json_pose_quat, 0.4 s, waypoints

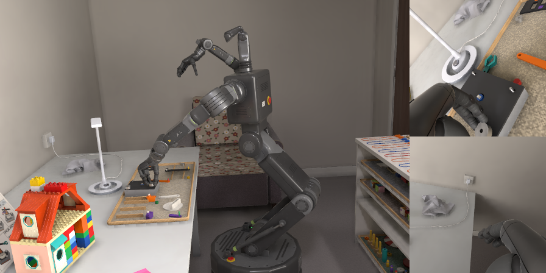R 460 -225 478, -5 41 -91, 99 12 0, 96, tips 15 -12 123, 21 106 124, 4 106 125, -13 107 122, -28 104 102. L 308 534 67, 0 -1 -100, -99 16 0, 18, tips 16 -29 124, 24 -61 126, 7 -62 124, -10 -43 56, -22 -41 51. Base. Camera -648 1992 696, 41 -88 -24, -91 -40 -7
{"right": {"position": [0.460, -0.225, 0.478], "rotation": [0.159, -0.648, -0.731, -0.140], "gripper": 0.096, "thumb": [0.015, -0.012, 0.123], "index": [0.021, 0.106, 0.124], "middle": [0.004, 0.106, 0.125], "ring": [-0.013, 0.107, 0.122], "little": [-0.028, 0.104, 0.102]}, "left": {"position": [0.308, 0.534, 0.067], "rotation": [0.003, 0.650, -0.760, 0.002], "gripper": 0.018, "thumb": [0.016, -0.029, 0.124], "index": [0.024, -0.061, 0.126], "middle": [0.007, -0.062, 0.124], "ring": [-0.010, -0.043, 0.056], "little": [-0.022, -0.041, 0.051]}, "base": [0.000, 0.000, 0.000]}

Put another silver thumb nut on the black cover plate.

{"left": {"position": [0.308, 0.535, 0.063], "gripper": 0.003, "thumb": [0.016, -0.036, 0.122], "index": [0.024, -0.057, 0.125], "middle": [0.006, -0.058, 0.123], "little": [-0.021, -0.041, 0.052]}}
